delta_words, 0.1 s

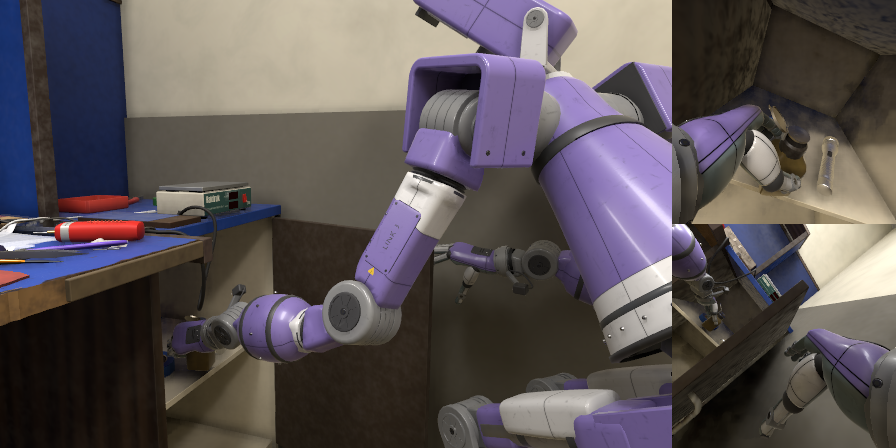R 233 284 1036, -49 71 51, -73 -65 21, 96, tips 15 -12 123, 21 106 124, 4 106 125, -13 107 122. L -307 418 1013, -8 58 81, 100 2 8, 47, tips 16 -12 124, 21 -73 125, 4 -75 125, -13 -77 121. Camera 492, 0 15 99, 100 0 0

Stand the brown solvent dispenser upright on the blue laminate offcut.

R right 0t500500500i500500500m500500500r500500500 L right 38 up 15 near 2 tipaway 0 close 15t501477496i500512497m500508498r500503500
